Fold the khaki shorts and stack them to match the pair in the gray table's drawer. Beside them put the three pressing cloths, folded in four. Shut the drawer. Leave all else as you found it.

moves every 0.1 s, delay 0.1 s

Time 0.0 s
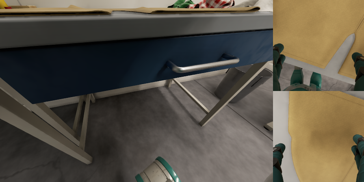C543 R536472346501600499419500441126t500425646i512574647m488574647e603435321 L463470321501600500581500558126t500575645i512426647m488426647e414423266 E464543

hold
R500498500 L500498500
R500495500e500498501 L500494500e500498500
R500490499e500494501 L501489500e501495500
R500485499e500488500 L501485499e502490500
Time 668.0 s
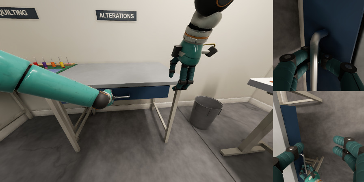C529 R538536334497594535510535407055t500463645i512536646m488536646e594434292 L460580376491546588496411546000t500500642i512495646m488496646e427504283 E494529

L500498509507500500500t500499499m500505498
L500498509505500500500t500498499i500505498m500506498
Lt500497499i500506498
Lt500496499i500506498m500507498
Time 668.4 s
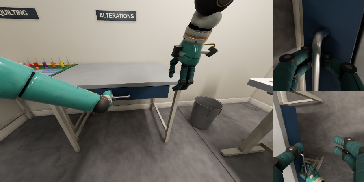C529 R538535334497594535510535407055t500463645i512536646m488536646e594434292 L460581377491541591496409541000t500500643i512495646m488496646e428507282 E494529

Lt500495498i500507497
Lm500508497
L500497510t500494497i500508497m500509497
L499497511i500509496m500509496
L499497512t500493496m500510496
L499498512t500492496i500510496
Lt500491495m500511496
Li500510496
Lt500490494i500511495m500511495
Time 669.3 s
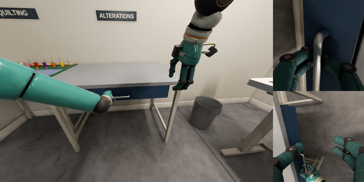C529 R538535334497594535510535407055t500463645i512536646m488536646e594434293 L460581377491541591496409541000t500500642i512497644m488497644e429507282 E494529

Lt500489494m500512495
L500496511t500489493i500512495
L500496504t500488493m500513495
L501496496
L501497495t500496497i500506497m500507497
L501500495t500509501i500493500m500493500
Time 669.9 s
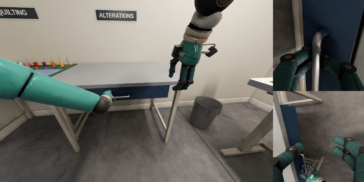C529 R538536334497594534510535407055t500463645i512536646m488536646e594434292 L460580375491540591496408540000t500500642i512497645m488498645e427506281 E494529

L500500497t500519503i500485501m500485501
L500500497i500485502m500484502
Lt500513503
L500499499
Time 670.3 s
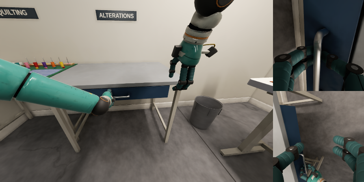C529 R538536334497594534510535407055t500463645i512536646m488536646e594434292 L460580374491540591496408540014t500516645i512485646m488485646e426506281 E494529

Lt500503501m500498500
hold
Lt500503501
Lt500503500
hold
Lt500504501
Rt500496500i500504500m500504500 L500499499t500505501i500498500m500498500
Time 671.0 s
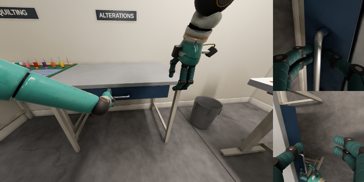C529 R538536334497594534510535407055t500463645i512536646m488536646e594434292 L460580374491540591496408540020t500519645i512482647m488482647e426506281 E494529

R502499499t500487500i500512500m500513500 L501497494
R503499498501500501500t500480500i500520500m500521500 L501495488t500507501i500497500m500497500e492493502
R504498497t500474500i500526500m500526500 L502494484t500502500
R505498497501500500500t500473500i500528500m500527500 L502493483i500498500
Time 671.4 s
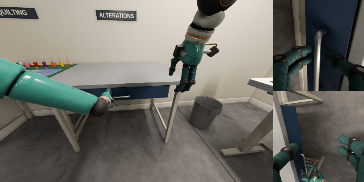C529 R540535333496593535509536407102t500440646i512559647m488559647e596433291 L461577368491540591496408540029t500525646i512479647m488479647e422504281 E494529

R504499497t500482500i500519500 L502493482t500498500m500499500
R504499498501500500500t500492500i500510499m500510499e507503497 L501492482t500502500i500495500m500495500
R504498498502500500500t500495499e510504496 L500491482499500500500t500511500i500487500m500487500
R504498497t500498499e508501496 L497490482498500500500t500520500i500480500m500480500
